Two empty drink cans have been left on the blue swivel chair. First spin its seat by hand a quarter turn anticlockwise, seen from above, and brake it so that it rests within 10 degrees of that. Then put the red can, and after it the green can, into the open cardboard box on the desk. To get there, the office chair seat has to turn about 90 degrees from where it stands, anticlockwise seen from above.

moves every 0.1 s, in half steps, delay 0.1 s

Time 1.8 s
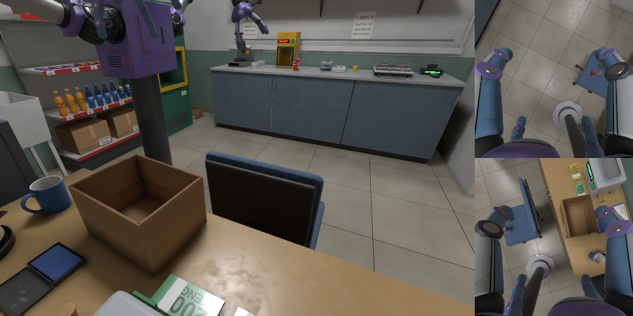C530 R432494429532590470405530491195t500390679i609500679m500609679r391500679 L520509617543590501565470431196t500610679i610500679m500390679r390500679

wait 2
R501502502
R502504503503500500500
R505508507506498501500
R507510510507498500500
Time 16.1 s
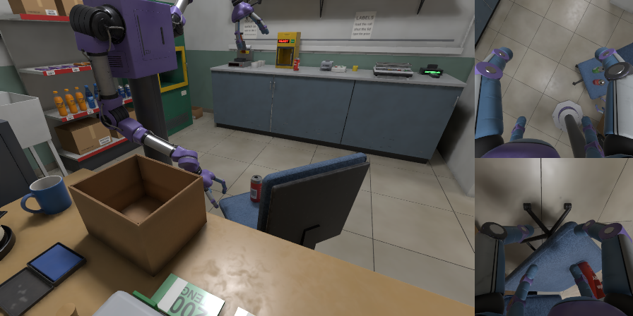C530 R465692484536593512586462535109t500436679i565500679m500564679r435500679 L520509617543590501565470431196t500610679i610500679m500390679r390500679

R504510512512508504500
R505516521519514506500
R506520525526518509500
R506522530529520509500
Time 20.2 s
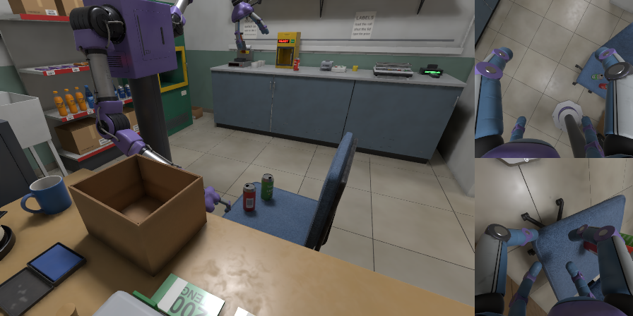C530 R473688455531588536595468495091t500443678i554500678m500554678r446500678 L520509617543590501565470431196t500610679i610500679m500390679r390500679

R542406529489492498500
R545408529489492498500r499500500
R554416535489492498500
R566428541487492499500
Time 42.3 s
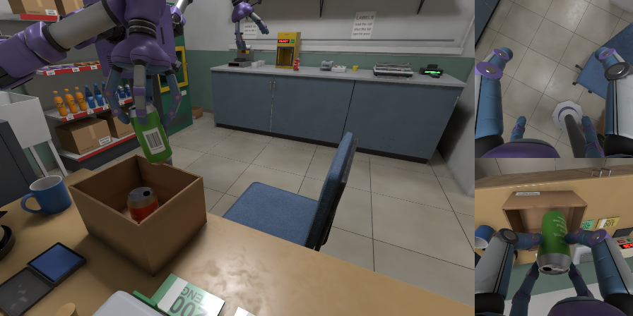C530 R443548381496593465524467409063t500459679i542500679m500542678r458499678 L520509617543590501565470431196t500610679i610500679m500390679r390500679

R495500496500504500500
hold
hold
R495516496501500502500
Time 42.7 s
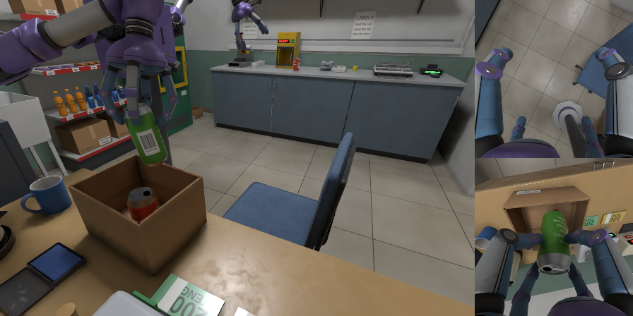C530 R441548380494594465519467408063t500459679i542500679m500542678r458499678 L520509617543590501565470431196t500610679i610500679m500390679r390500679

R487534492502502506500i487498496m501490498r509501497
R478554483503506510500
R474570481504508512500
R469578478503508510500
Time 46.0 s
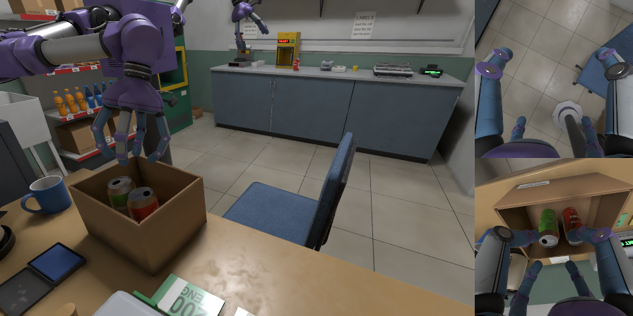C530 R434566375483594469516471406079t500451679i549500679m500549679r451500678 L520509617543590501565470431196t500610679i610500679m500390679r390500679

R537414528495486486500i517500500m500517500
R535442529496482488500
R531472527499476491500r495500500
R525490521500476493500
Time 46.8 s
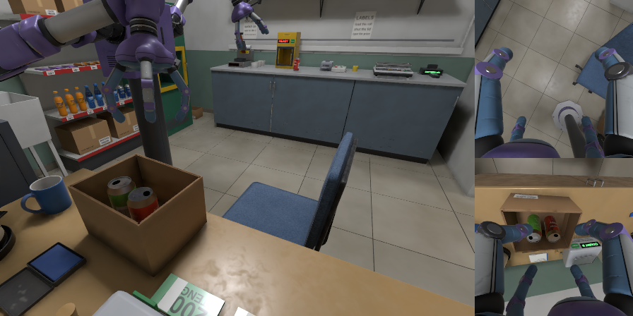C530 R446547384503593464533465412114t500433679i567500679m500567679r433500679 L520509617543590501565470431196t500610679i610500679m500390679r390500679

hold
hold
hold
R500500500500498500500
hold
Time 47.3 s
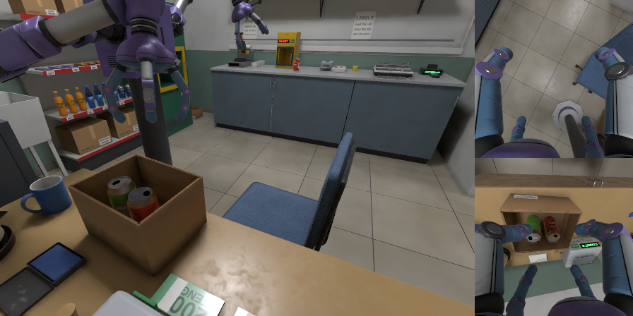C530 R446547384503593464533465412114t500433679i567500679m500567679r433500679 L520509617543590501565470431196t500610679i610500679m500390679r390500679

hold
hold
hold
hold
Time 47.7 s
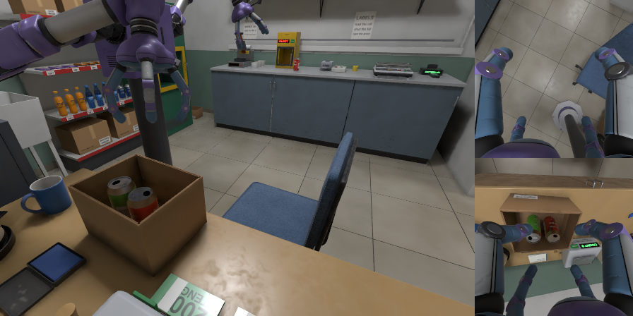C530 R446547384503593464534465413114t500433679i567500679m500567679r433500679 L520509617543590501565470431196t500610679i610500679m500390679r390500679

hold
hold
hold
hold
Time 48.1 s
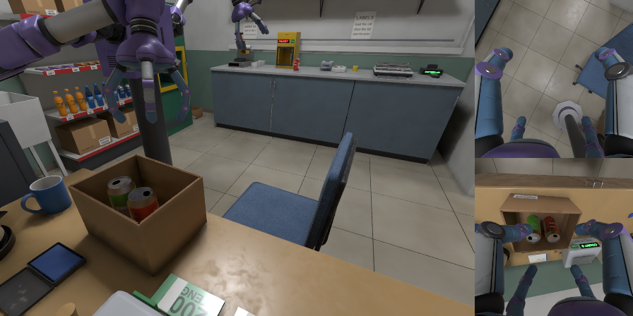C530 R446547384503593464534465413114t500433679i567500679m500567679r433500679 L520509617543590501565470431196t500610679i610500679m500390679r390500679

done
